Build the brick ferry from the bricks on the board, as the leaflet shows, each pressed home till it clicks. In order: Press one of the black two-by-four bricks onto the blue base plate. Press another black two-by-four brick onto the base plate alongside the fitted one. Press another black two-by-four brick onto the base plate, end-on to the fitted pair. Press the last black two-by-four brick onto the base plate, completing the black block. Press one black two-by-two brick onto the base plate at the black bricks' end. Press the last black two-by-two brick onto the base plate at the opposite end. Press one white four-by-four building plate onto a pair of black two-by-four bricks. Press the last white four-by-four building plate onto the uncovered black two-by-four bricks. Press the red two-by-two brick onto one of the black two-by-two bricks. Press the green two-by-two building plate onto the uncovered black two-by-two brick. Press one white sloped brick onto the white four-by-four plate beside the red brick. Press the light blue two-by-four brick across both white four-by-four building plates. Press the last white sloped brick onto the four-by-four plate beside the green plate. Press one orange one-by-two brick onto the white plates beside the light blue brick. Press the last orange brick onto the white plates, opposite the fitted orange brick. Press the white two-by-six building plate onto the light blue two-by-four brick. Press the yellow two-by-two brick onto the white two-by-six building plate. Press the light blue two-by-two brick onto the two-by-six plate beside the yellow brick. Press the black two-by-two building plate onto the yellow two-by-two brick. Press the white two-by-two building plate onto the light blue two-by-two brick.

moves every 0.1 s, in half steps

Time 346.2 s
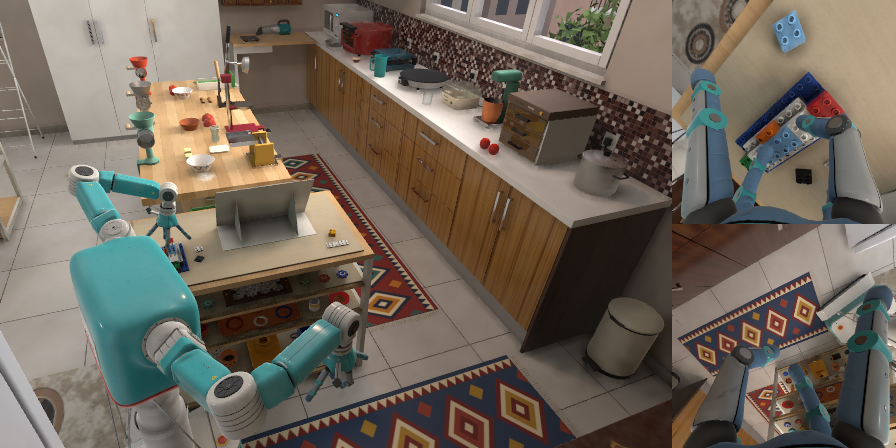C534 R512745430500600499434501575018t500485623i595500610m500516623r404500608e461696375 L339780620485598485457507590040t500526623i588500615m500473623r408500612e282703600

L497498583504496495500i504500497r497500497
L497498587505494497500m500499500r497500497
L496498585505494497500
L497498578505496497500i503500497r494500495
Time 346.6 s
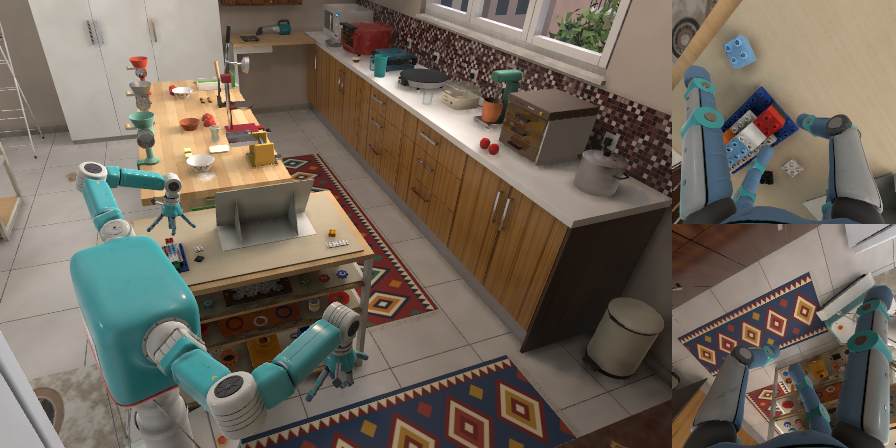C534 R512745430500600499434501575018t500485623i595500610m500516623r404500608e461696375 L339780640489599487454506589042t500528623i591500613m500472623r408500612e288702604

L496500565505496497500i503500497
L498512545i503500497r497500497
L499524526503498498500r498500498
L499518510
